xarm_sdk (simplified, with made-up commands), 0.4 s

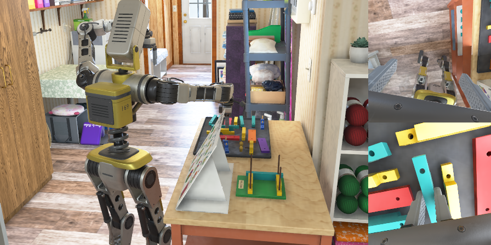R 588 -241 39, 0 0 -100, -92 -39 0, 17. L 381 134 403, 0 0 -100, 0 -100 0, 110. Base. Camera -1282 -1118 797, 80 49 -34, 52 -86 -3
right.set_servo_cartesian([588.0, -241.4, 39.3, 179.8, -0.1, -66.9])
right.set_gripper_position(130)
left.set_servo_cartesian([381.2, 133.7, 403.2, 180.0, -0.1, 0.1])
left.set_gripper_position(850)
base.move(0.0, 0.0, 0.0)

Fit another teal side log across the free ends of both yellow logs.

right.set_servo_cartesian([555.8, -276.9, 104.0, 179.9, 0.0, -66.9])
right.set_gripper_position(0)
left.set_servo_cartesian([380.8, 133.8, 403.4, 180.0, -0.1, 0.1])
base.move(-0.1, 0.0, 0.0)
